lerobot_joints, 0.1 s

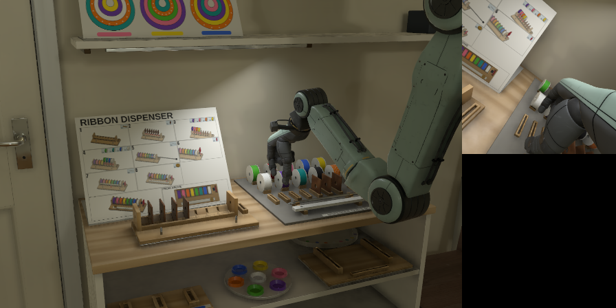R joints 10 10 113 -5 -86 7, 608 -95 96, 0 1 -100, 95 -32 0, 36, tips 19 18 149, 19 94 150, 8 52 89, -13 48 79. Torso joints 672. Base. Camera -320 851 542, 74 -61 -28, -64 -77 0
{"j1.pos": 10.4, "j2.pos": 9.6, "j3.pos": 113.4, "j4.pos": -4.8, "j5.pos": -86.2, "j6.pos": 7.2, "grip.pos": 31, "thumb_x.pos": 19.4, "thumb_y.pos": 18.3, "thumb_z.pos": 149.0, "index_x.pos": 19.2, "index_y.pos": 94.3, "index_z.pos": 149.9, "middle_x.pos": 8.2, "middle_y.pos": 52.1, "middle_z.pos": 89.1, "ring_x.pos": -13.3, "ring_y.pos": 48.5, "ring_z.pos": 79.4, "t1.pos": 672.2, "forward.pos": 0.0, "left.pos": 0.0, "turn_left.pos": 0.0}

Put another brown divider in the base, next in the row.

{"j1.pos": 17.6, "j2.pos": 9.8, "j3.pos": 112.8, "j4.pos": -0.8, "j5.pos": -85.5, "j6.pos": 1.2, "grip.pos": 31, "thumb_x.pos": 19.4, "thumb_y.pos": 18.8, "thumb_z.pos": 149.0, "index_x.pos": 19.2, "index_y.pos": 94.0, "index_z.pos": 149.9, "middle_x.pos": 8.2, "middle_y.pos": 52.6, "middle_z.pos": 88.9, "ring_x.pos": -13.3, "ring_y.pos": 48.5, "ring_z.pos": 79.5, "t1.pos": 672.2, "forward.pos": 0.0, "left.pos": 0.0, "turn_left.pos": 0.0}
